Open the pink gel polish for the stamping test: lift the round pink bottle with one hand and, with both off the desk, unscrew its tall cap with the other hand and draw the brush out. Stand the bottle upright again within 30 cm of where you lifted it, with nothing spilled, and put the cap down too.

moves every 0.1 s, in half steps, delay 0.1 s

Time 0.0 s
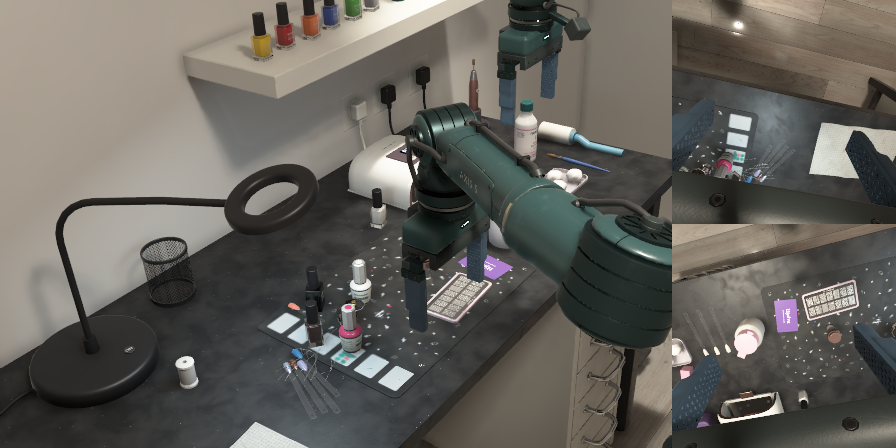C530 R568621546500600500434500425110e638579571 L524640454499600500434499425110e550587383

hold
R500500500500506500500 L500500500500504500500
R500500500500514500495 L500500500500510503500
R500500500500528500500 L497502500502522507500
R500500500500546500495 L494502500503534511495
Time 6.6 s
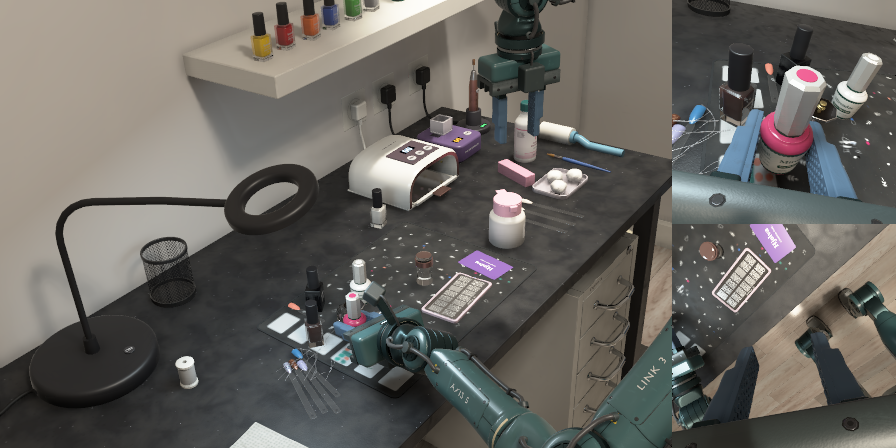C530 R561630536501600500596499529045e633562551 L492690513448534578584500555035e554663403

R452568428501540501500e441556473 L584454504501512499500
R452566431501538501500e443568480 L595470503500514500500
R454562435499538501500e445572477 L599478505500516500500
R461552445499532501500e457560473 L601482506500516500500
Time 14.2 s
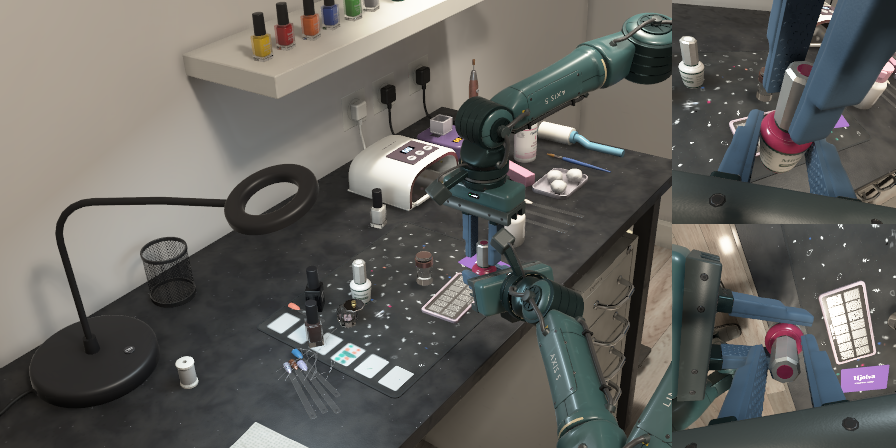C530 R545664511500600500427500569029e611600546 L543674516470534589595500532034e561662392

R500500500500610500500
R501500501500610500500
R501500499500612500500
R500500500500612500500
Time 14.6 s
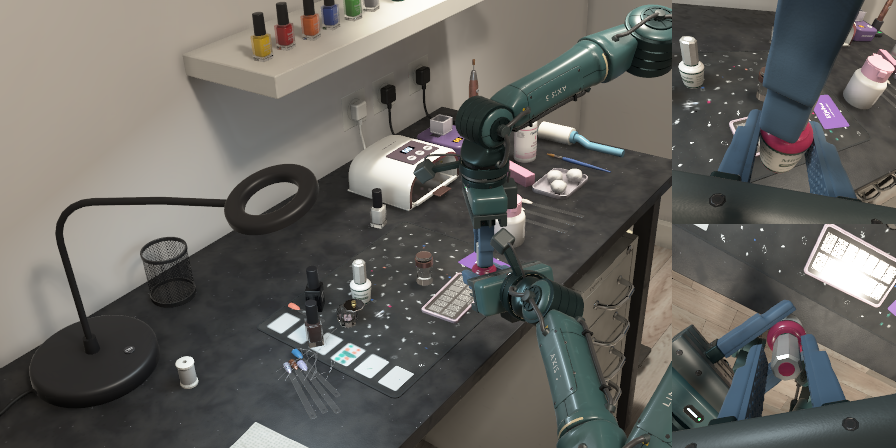C530 R545664511500600500511500599029e611597545 L543674516470534589595500532034e561662392

R500500500500604500500
R500500500500564500500
R500500500500524500500
R500500500
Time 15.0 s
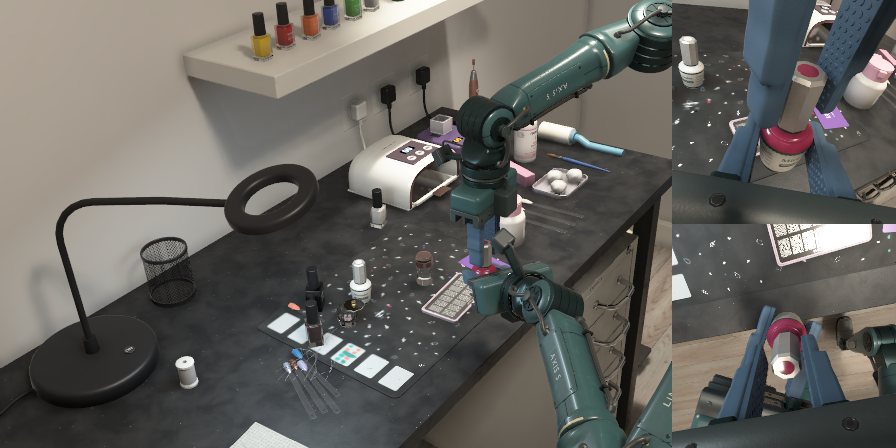C530 R545664511500600500565500576029e612595545 L543674516470534589595500532034e561662392

R500500500500500500471
hold
hold
R500500497500500500500
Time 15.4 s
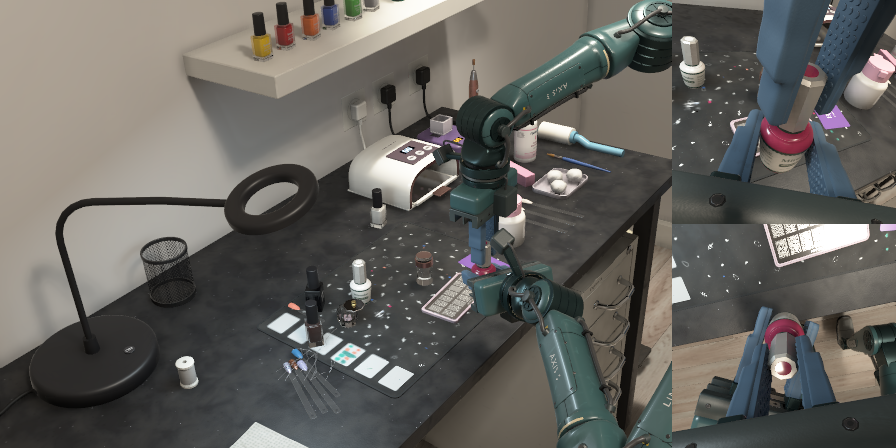C530 R545664511500600500565500576020e612595545 L543674516470534589595500532034e561662392

R500500497500492500500
R499500499499454501500
R497500497499414501500
R499500499499394501500
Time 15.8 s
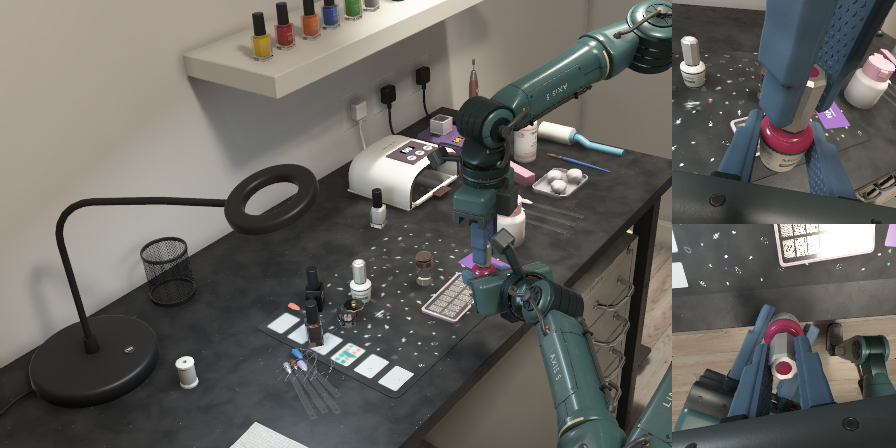C530 R546664511500600501547499588019e612596545 L543674516470534589595500532034e561662392

R499500499499390501500
R499500499499388501500
R497500497499386501500
R497500497499388501500
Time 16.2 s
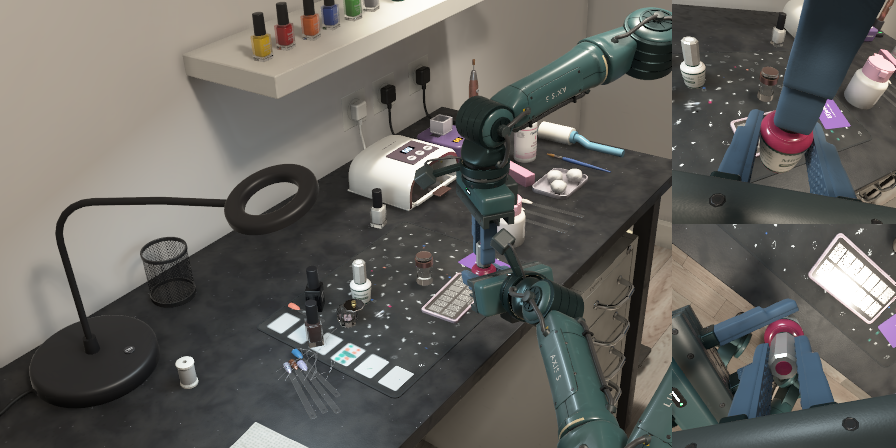C530 R546664511501600501480500598019e611598546 L543674516470534589595500532034e561662392

R497500497499388501500e499506501
R499498499499388501500
R500498497499386501500
R500498497499388501500
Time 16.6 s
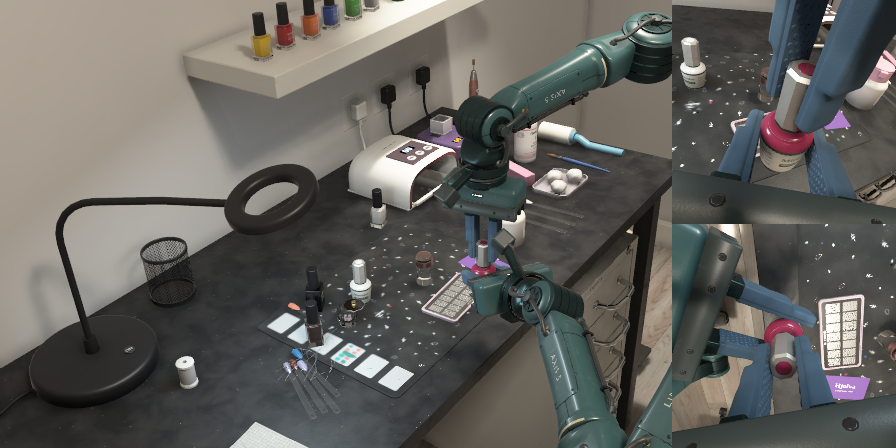C530 R546664511501600501415500553019e611600546 L543674516470534589595500532034e561662392

R497496497499388501500
R497496497499386501500
R497496497497388503500
R498496496497390503500
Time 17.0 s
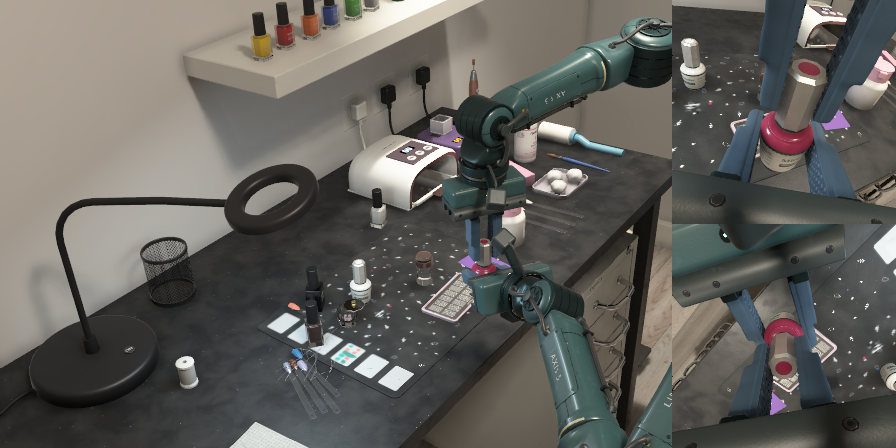C530 R546663511501600501406501465019e611602547 L543674516470534589595501532034e561662392

R498496496499394501500
R498496496499432501500
R499498499499474501500
hold
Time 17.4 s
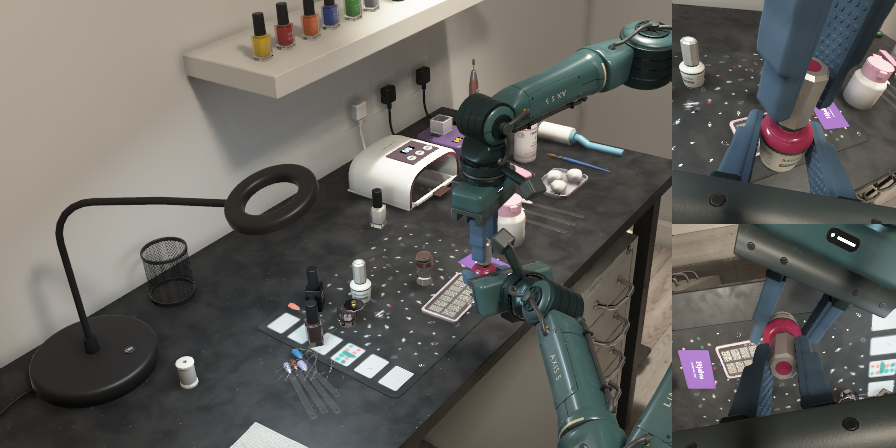C530 R545663511500600501441501420019e611603547 L543674516470534589595500532034e561662392

hold
hold
hold
hold
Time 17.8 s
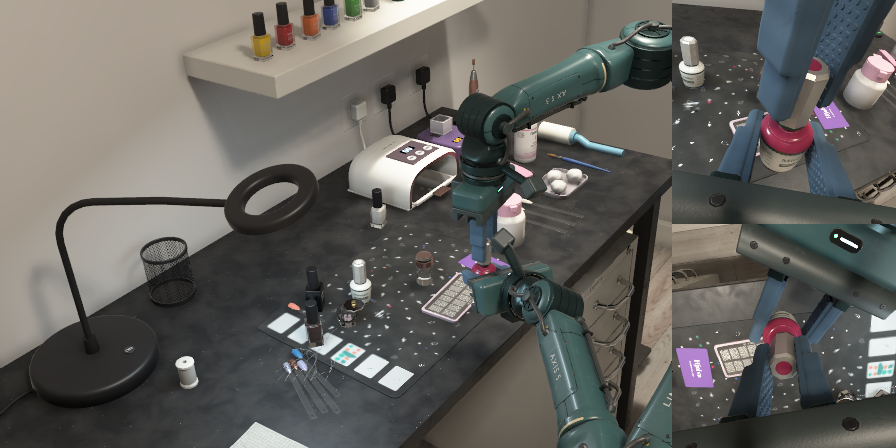C530 R545663511500600501442500418019e611603547 L543674516470534589595500532034e561662392

R501494501
R503486503
R502480504
R500482503
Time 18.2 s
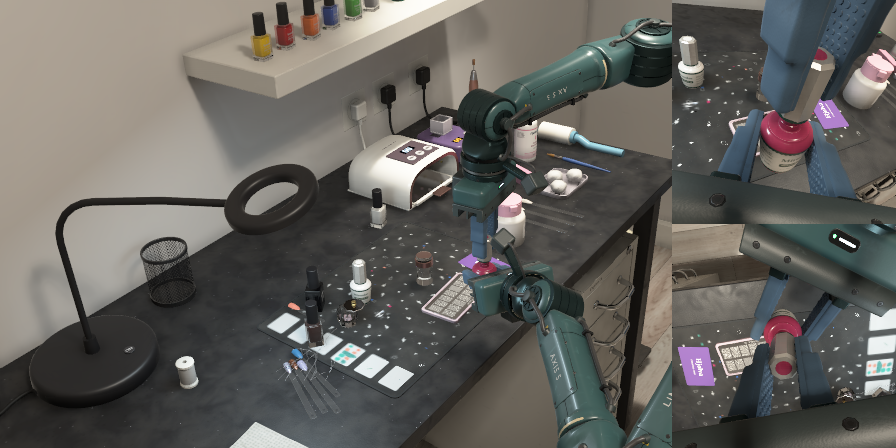C530 R546661512500600500442500418019e612602548 L543674516470534589595500532034e561662392

R500488500
hold
hold
hold
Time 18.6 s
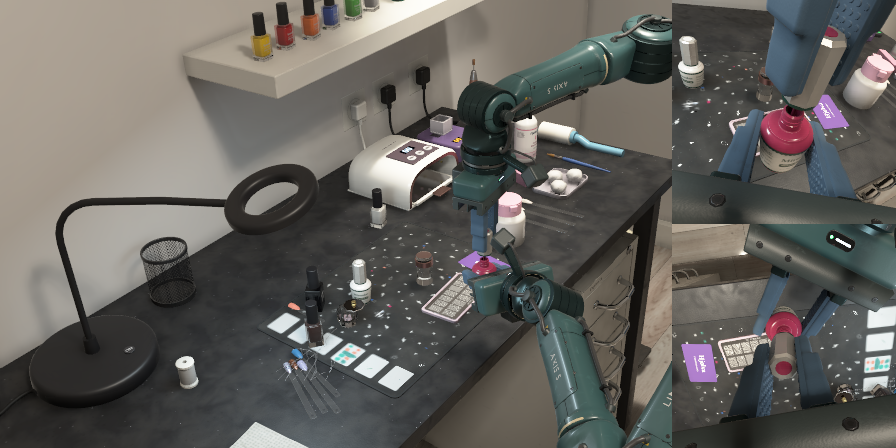C530 R546659512500600500442500418019e612601548 L543674516470534589595500532034e561662392

hold
hold
hold
hold
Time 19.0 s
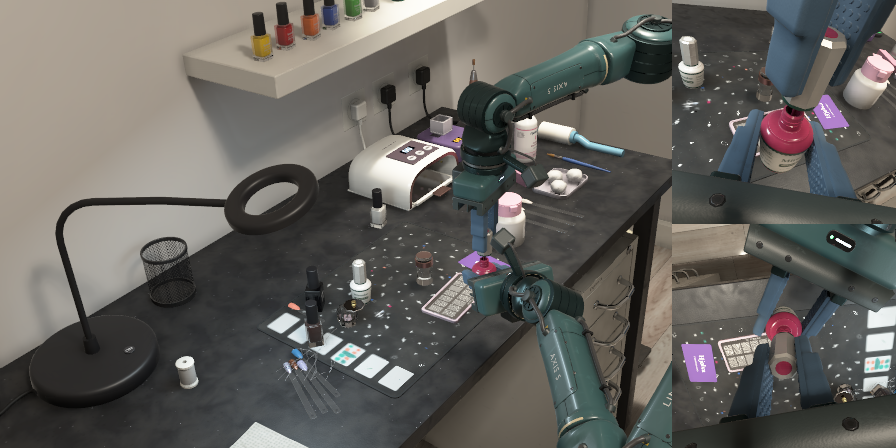C530 R546659512500600501442500418019e612601548 L543674516470534589595500532034e561662392

hold
hold
hold
R500490500499498499500
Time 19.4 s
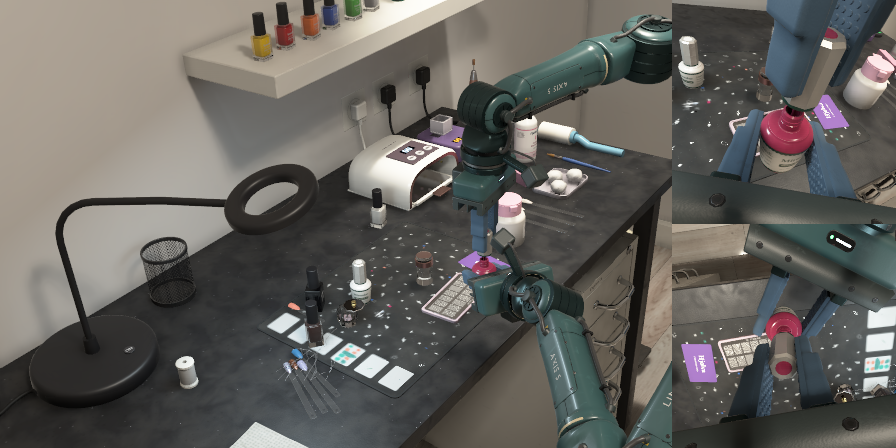C530 R546659512500600501442500418019e612601548 L543674516470534589595500532034e561662392

R500476500
R500460500500500500500
R500450500499504501500
R497458500490518510500 L491502497
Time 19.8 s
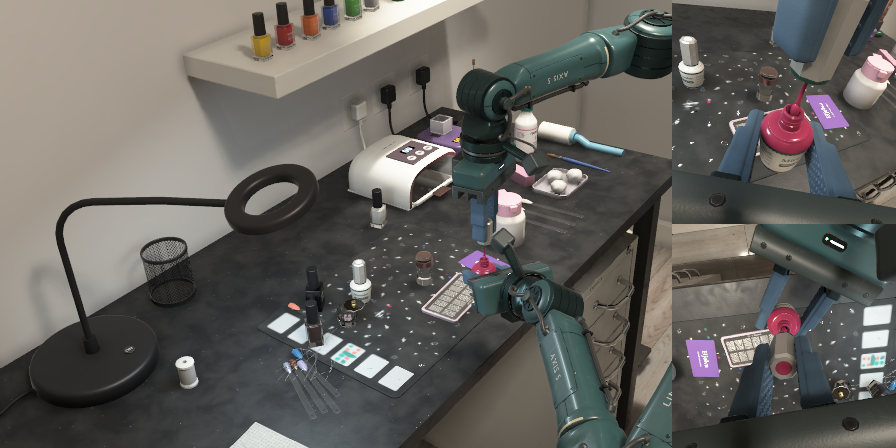C530 R546653512500600500443500418019e612599548 L543674516470534589595500532034e561662392

R497476503482536516500 L480506495500498500500
R496494502475544518500 L460512493500496500500
R496508499472546518500e533506555 L444518489500496500500
R497516497471546517500e533516555 L427524484500496500500
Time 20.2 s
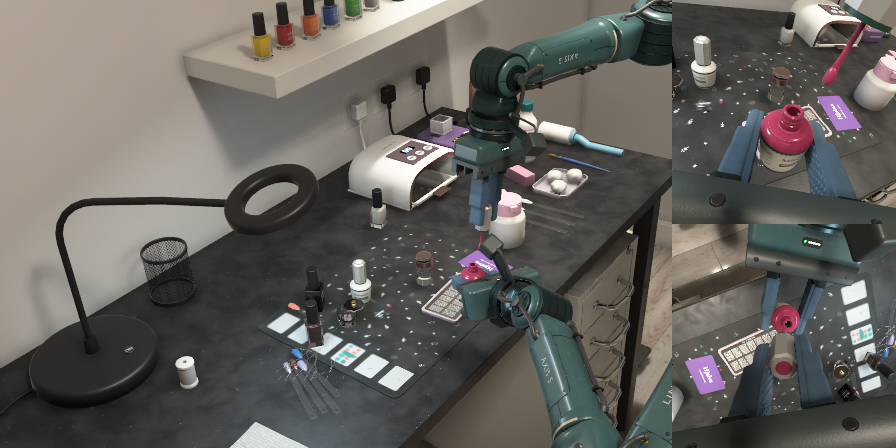C530 R545648512489599490427485433019e616597555 L539676515469534589594500533034e560661391

R497518500469546515500e535524554 L416528482500494500500
R497522500465544514500 L410530482500492500500
R497528500464544513500 L412532481500494500500
R497532500462542509500 L421540482500494500500
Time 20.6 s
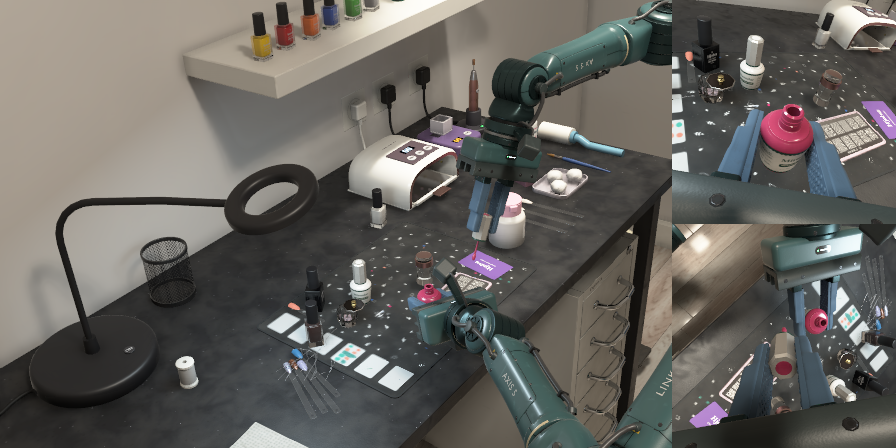C530 R544653512470591472412462471019e624602567 L519682511465534587593499537034e556656390

R497536500461542507500 L433552484
R497540500459540506500 L459556492500496500500
R497542500456538506500 L479550497
R500544500455536505500 L494536500
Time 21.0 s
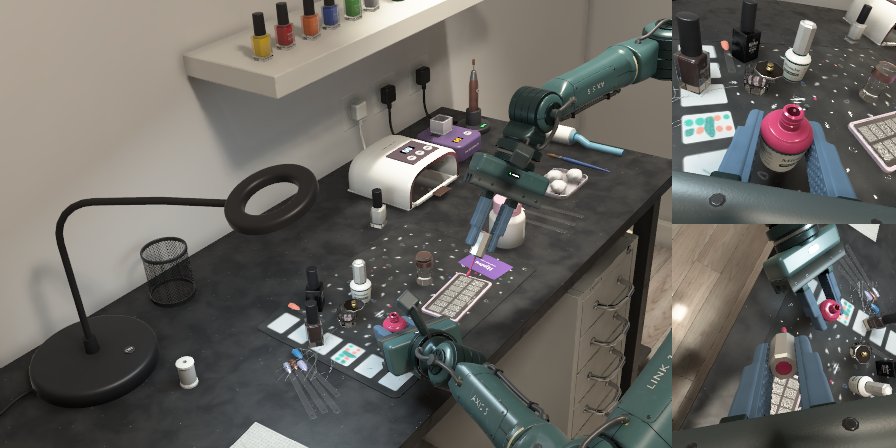C530 R544661512455579458411455511019e631612575 L507693508463534586592499540034e553655392

R500546500453534503500 L499522499
R499548501453532500500 L500512500
R497548503452530499500 L500506500
R500550503450528498500 L500502500
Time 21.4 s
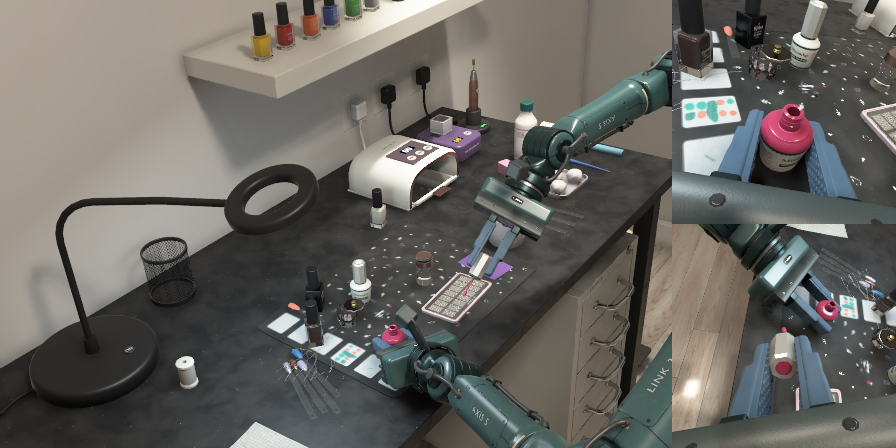C530 R543671512442562447419464547019e639626579 L506697508463534586592499540034e555657394

R500554503448526498500
R499566501449522496500
R499574501453518498500
R501572501466512498500
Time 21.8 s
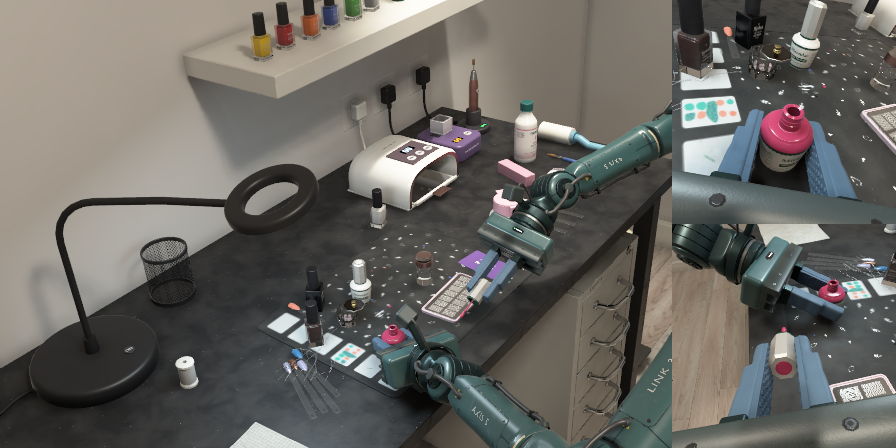C530 R543681512434544439428486568019e647646577 L506697508462534586592500540034e555657394

R501564501479508499500
R501544499490504499500
R500526500
R499510499500500500500
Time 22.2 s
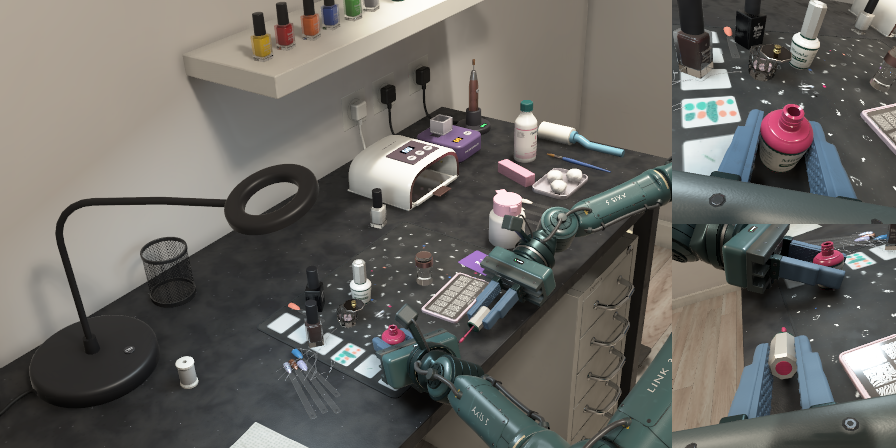C530 R543694512430533437433500574019e653662568 L506697508462534586592500540034e555657394

hold
hold
hold
R500502500 L500502500500500500521
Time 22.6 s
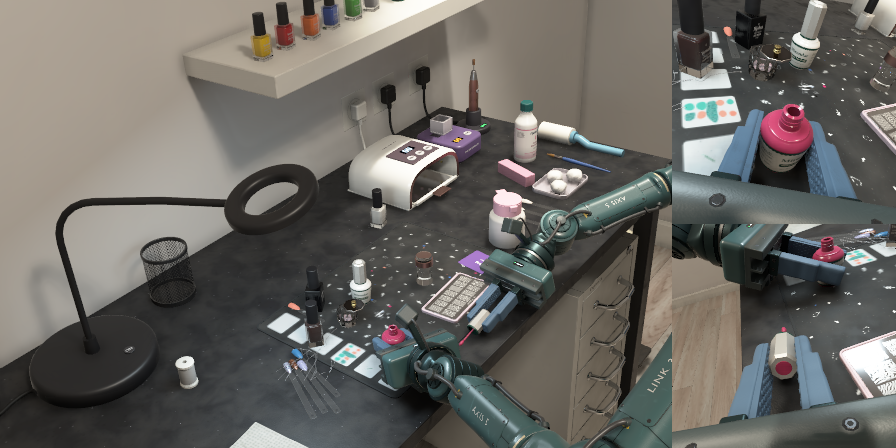C530 R543695512430533437433500574019e653663568 L506697508462534586592500540034e555657394

R500506500
R500510500
R500512500
R500512500
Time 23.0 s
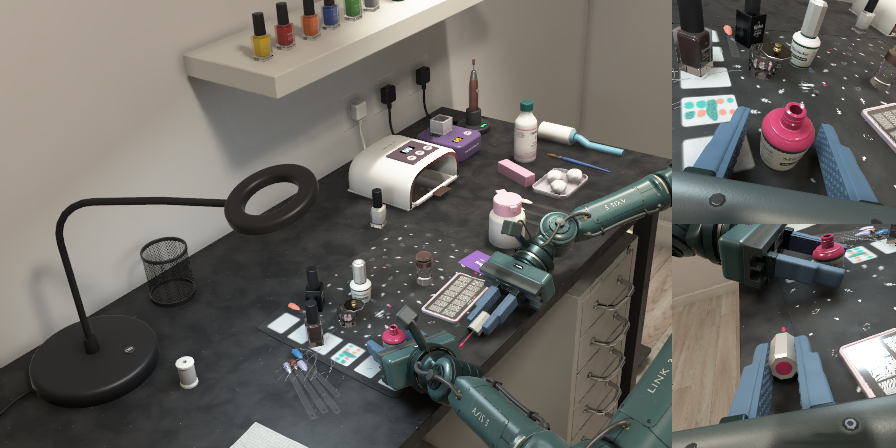C530 R543697512430533437433500574019e653664567 L507697508462534586592500540055e555658394

R500500500
hold
hold
L500500500
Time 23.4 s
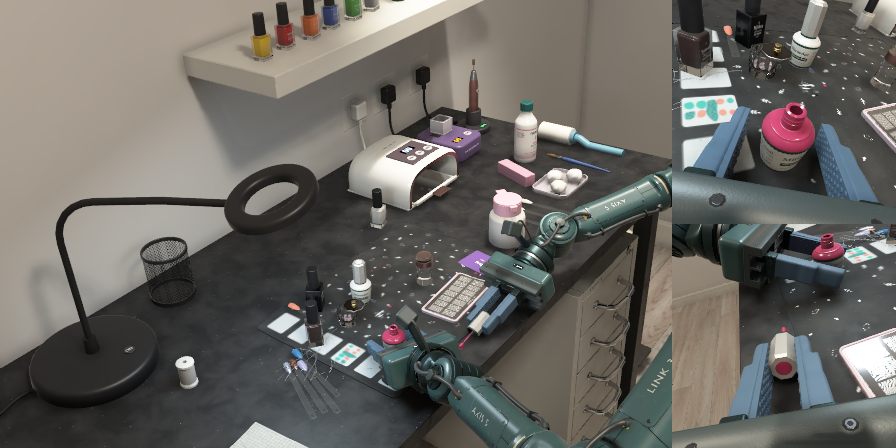C530 R543697512430533437433500574019e653664567 L506697508463534586592500540055e555658394

hold
hold
R500500500500500500514
hold
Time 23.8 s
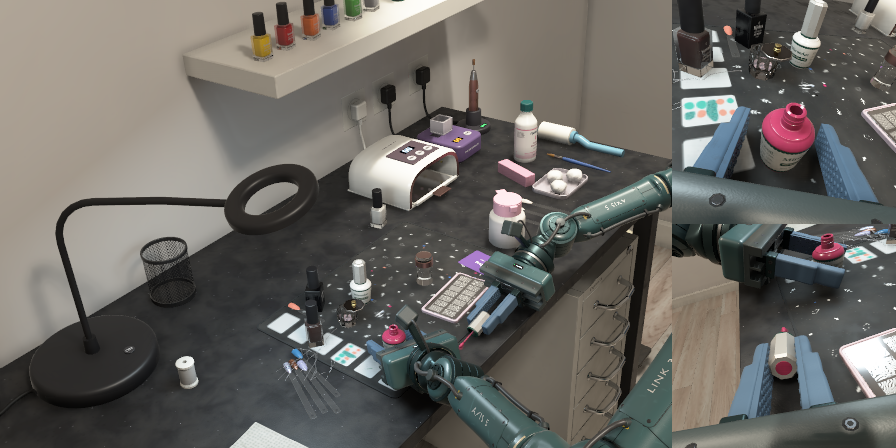C530 R543697512430533437433500574019e653664567 L506697508462534586592500540055e555658394

hold
hold
hold
hold
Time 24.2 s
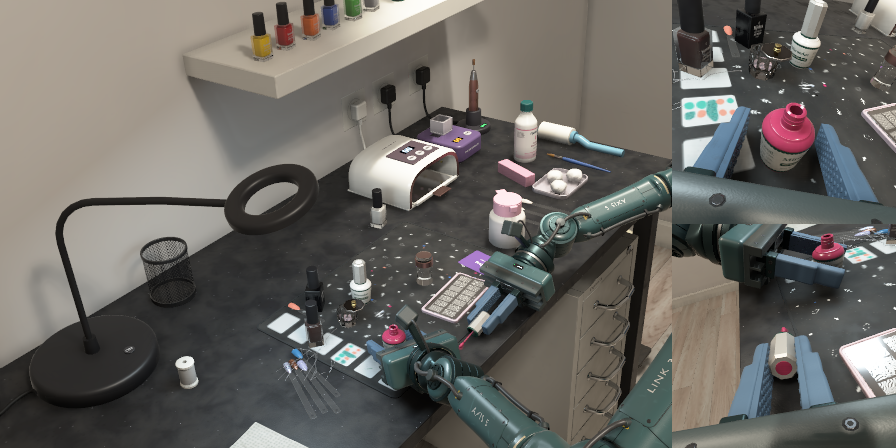C530 R543697512430533437433500574020e653664567 L506697508462534586592500540055e555658394

hold
hold
R501498501 L503500497
R504488504 L507496487
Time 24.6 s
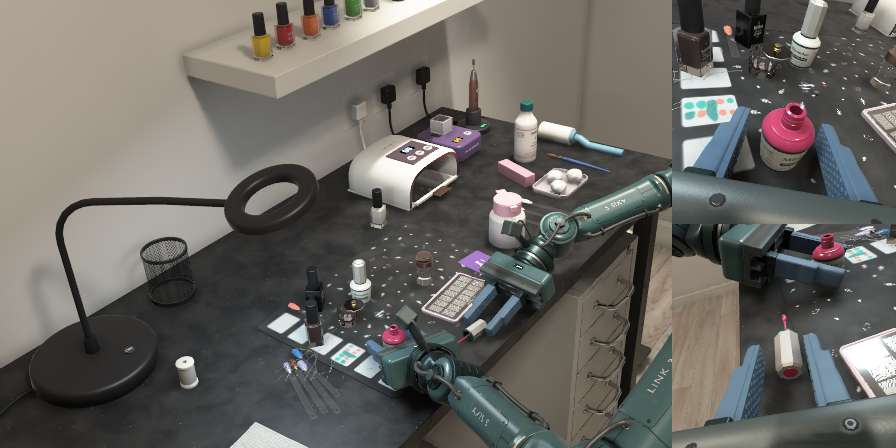C530 R543697512430533437433500574033e653664567 L506697508462534586592500540055e555658394

R509474508500500500508 L512490473500500500505
R516454515 L518476454
R525440523500500500526 L525462441500500500516
R531436529 L525450441
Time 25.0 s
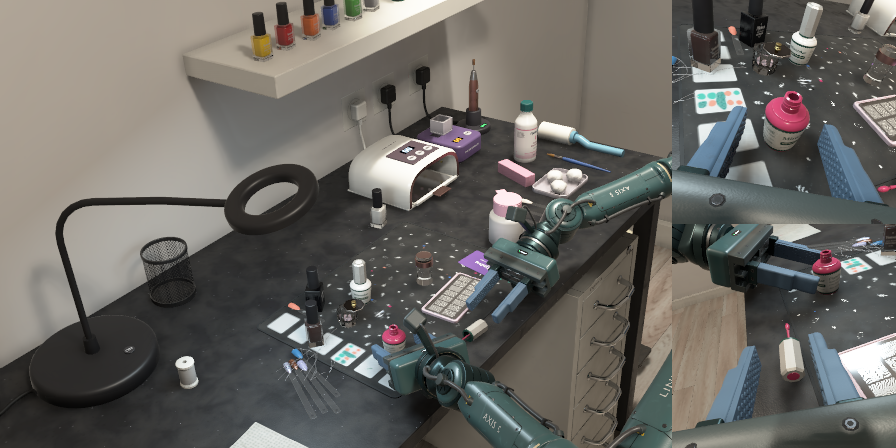C530 R545691514430533437433500574041e655661571 L509695502462534586592500540060e557655388

R532442530499498501516 L521446451500500500513
R525458523 L514454467
R516472515 L509468481
R509488505 L504486493
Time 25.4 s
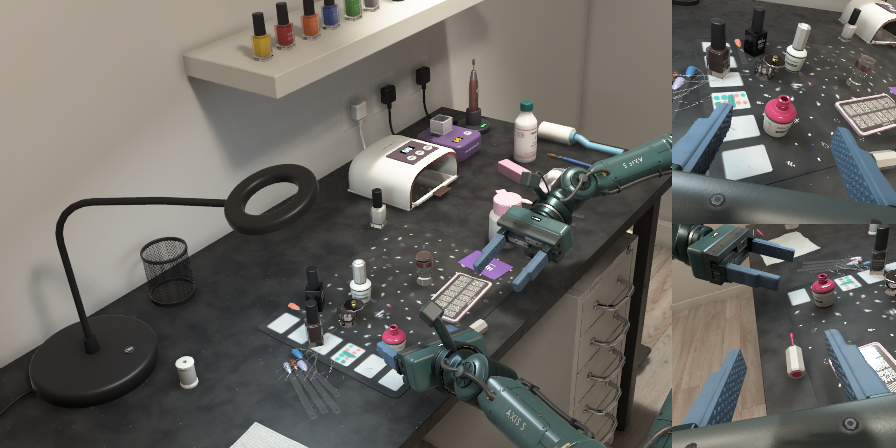C530 R552679520430532436432499574066e661654579 L514683491462534586592500540082e560645377

hold
L500500500
hold
hold
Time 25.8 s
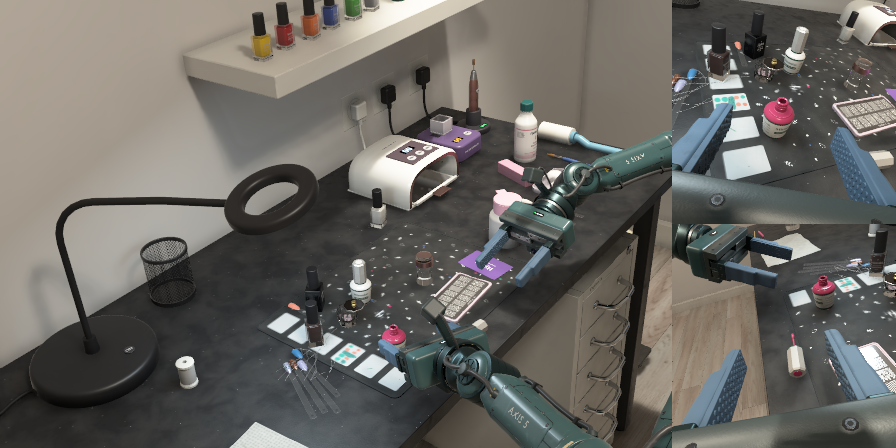C530 R552678521430532436432499574066e662653580 L514682491462534586592500540082e561643376

hold
hold
hold
hold
